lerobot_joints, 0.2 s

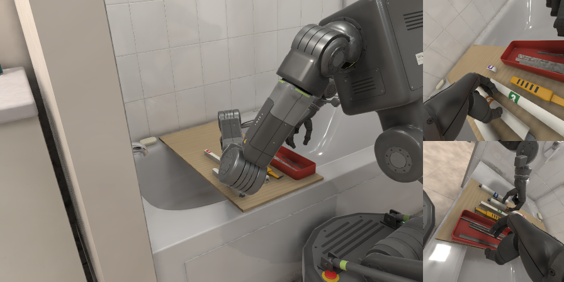R joints 74 44 -87 120 45 -46 12, 419 -47 100, 0 -1 -100, 35 94 0, 34, tips 15 22 124, 23 72 125, 6 71 125, -10 41 66, -21 39 60. L joints 37 33 -31 104 37 -61 0, 534 154 62, -3 -3 -100, -82 57 1, 34, tips 15 -22 125, 24 -71 126, 6 -71 125, -10 -40 66, -21 -39 59. Torso joints 52. Base. Camera -392 860 660, 77 -50 -41, -57 -82 -8
{"right_j1.pos": 73.8, "right_j2.pos": 44.2, "right_j3.pos": -87.5, "right_j4.pos": 120.0, "right_j5.pos": 45.1, "right_j6.pos": -46.4, "right_j7.pos": 11.6, "right_grip.pos": 36, "right_thumb_x.pos": 14.8, "right_thumb_y.pos": 22.1, "right_thumb_z.pos": 124.2, "right_index_x.pos": 23.4, "right_index_y.pos": 71.7, "right_index_z.pos": 125.3, "right_middle_x.pos": 6.0, "right_middle_y.pos": 71.1, "right_middle_z.pos": 125.4, "right_ring_x.pos": -9.8, "right_ring_y.pos": 40.6, "right_ring_z.pos": 65.9, "right_little_x.pos": -21.1, "right_little_y.pos": 38.9, "right_little_z.pos": 59.6, "left_j1.pos": 37.0, "left_j2.pos": 32.5, "left_j3.pos": -31.3, "left_j4.pos": 104.1, "left_j5.pos": 37.3, "left_j6.pos": -60.6, "left_j7.pos": -0.2, "left_grip.pos": 36, "left_thumb_x.pos": 15.3, "left_thumb_y.pos": -22.2, "left_thumb_z.pos": 124.5, "left_index_x.pos": 23.5, "left_index_y.pos": -71.5, "left_index_z.pos": 125.9, "left_middle_x.pos": 6.0, "left_middle_y.pos": -71.1, "left_middle_z.pos": 125.0, "left_ring_x.pos": -9.7, "left_ring_y.pos": -40.1, "left_ring_z.pos": 65.9, "left_little_x.pos": -21.1, "left_little_y.pos": -39.4, "left_little_z.pos": 59.4, "t1.pos": 52.3, "forward.pos": 0.0, "left.pos": 0.0, "turn_left.pos": 0.0}

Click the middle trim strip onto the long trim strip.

{"right_j1.pos": 73.9, "right_j2.pos": 44.2, "right_j3.pos": -87.4, "right_j4.pos": 120.1, "right_j5.pos": 45.1, "right_j6.pos": -46.5, "right_j7.pos": 11.6, "right_grip.pos": 36, "right_thumb_x.pos": 14.5, "right_thumb_y.pos": 22.4, "right_thumb_z.pos": 124.0, "right_index_x.pos": 23.4, "right_index_y.pos": 72.5, "right_index_z.pos": 125.3, "right_middle_x.pos": 5.9, "right_middle_y.pos": 71.1, "right_middle_z.pos": 125.4, "right_ring_x.pos": -9.8, "right_ring_y.pos": 40.6, "right_ring_z.pos": 65.9, "right_little_x.pos": -20.8, "right_little_y.pos": 38.8, "right_little_z.pos": 59.6, "left_j1.pos": 29.4, "left_j2.pos": 20.3, "left_j3.pos": -27.1, "left_j4.pos": 110.1, "left_j5.pos": 5.2, "left_j6.pos": -71.5, "left_j7.pos": 29.1, "left_grip.pos": 35, "left_thumb_x.pos": 15.7, "left_thumb_y.pos": -22.8, "left_thumb_z.pos": 123.7, "left_index_x.pos": 23.4, "left_index_y.pos": -70.8, "left_index_z.pos": 125.9, "left_middle_x.pos": 6.0, "left_middle_y.pos": -71.1, "left_middle_z.pos": 125.0, "left_ring_x.pos": -9.7, "left_ring_y.pos": -40.3, "left_ring_z.pos": 66.0, "left_little_x.pos": -20.8, "left_little_y.pos": -39.4, "left_little_z.pos": 59.4, "t1.pos": 51.7, "forward.pos": 0.0, "left.pos": 0.0, "turn_left.pos": 0.0}
